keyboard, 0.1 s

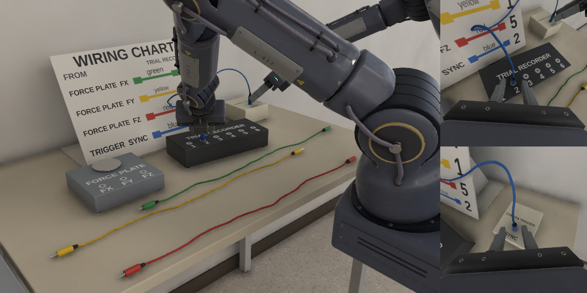R 108 404 1315, -67 71 24, 33 0 94, 34. L -48 399 1015, -1 70 71, 100 0 1, 34. Base. Camera 488, 0 40 92, 100 1 0

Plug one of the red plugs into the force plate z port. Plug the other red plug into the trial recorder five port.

R> d9 r9 s10 k1 l2 L> a1 r16 s12 e1
